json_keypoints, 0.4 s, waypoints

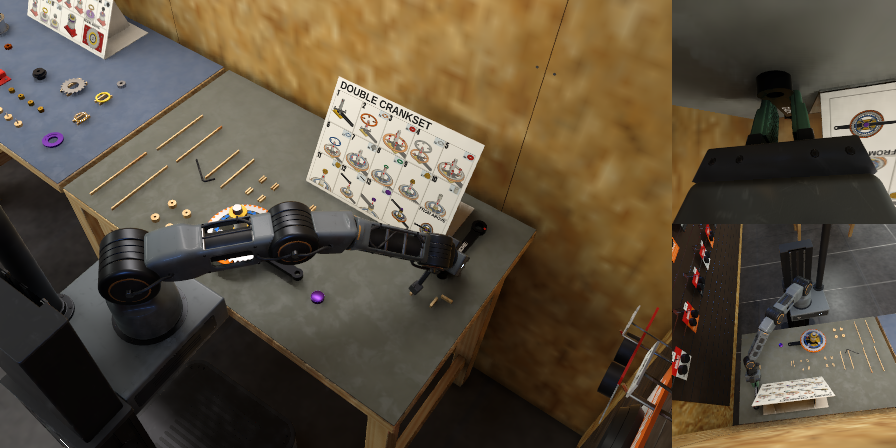R 622 -433 21, 58 -3 -81, 5 100 0, 18. Base. Camera -278 -723 1273, 51 36 -78, 58 -82 0
{"arm": {"points": [551.7, -429.2, 118.5, 621.0, -451.7, 21.2, 622.7, -413.4, 21.2]}, "base": [0.0, 0.0, 0.000]}

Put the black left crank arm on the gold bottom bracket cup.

{"arm": {"points": [546.3, -428.3, 144.6, 616.2, -441.8, 47.5, 617.1, -421.8, 47.4]}}
